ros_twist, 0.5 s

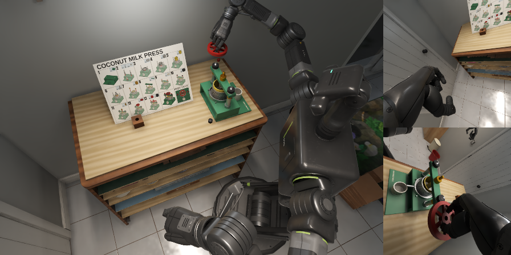R 422 -478 252, 26 -3 -96, 11 99 0, 13, tips 14 28 124, 15 66 125, 6 45 63, -10 43 56, -22 42 51. L 373 367 322, 0 0 -100, -98 18 0, 21, tips 17 -22 107, 17 -72 108, 6 -43 74, -10 -40 66, -22 -39 60. Base. Camera 334 485 977, 12 -54 -83, -97 -23 1

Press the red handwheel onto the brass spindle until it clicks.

right_twist: {linear: {x: -0.081, y: 0.217, z: 0.030}, angular: {x: 0.00, y: 0.00, z: 0.33}}
right_gripper: {position: 0.000}
right_thumb: {thumb_x: 0.000, thumb_y: 0.000, thumb_z: 0.000}
right_index: {index_x: 0.000, index_y: 0.000, index_z: 0.000}
right_middle: {middle_x: 0.000, middle_y: 0.000, middle_z: 0.000}
right_ring: {ring_x: 0.000, ring_y: 0.000, ring_z: 0.000}
right_little: {little_x: 0.000, little_y: 0.000, little_z: 0.000}
left_twist: {linear: {x: -0.001, y: 0.001, z: 0.000}, angular: {x: 0.00, y: 0.00, z: 0.00}}
left_gripper: {position: 0.021}
left_thumb: {thumb_x: 0.000, thumb_y: 0.000, thumb_z: 0.000}
left_index: {index_x: 0.000, index_y: 0.000, index_z: 0.000}
left_middle: {middle_x: 0.000, middle_y: 0.000, middle_z: 0.000}
left_ring: {ring_x: 0.000, ring_y: 0.000, ring_z: 0.000}
left_little: {little_x: 0.000, little_y: 0.000, little_z: 0.000}
cmd_vel: {linear: {x: 0.000, y: 0.000}, angular: {z: 0.000}}
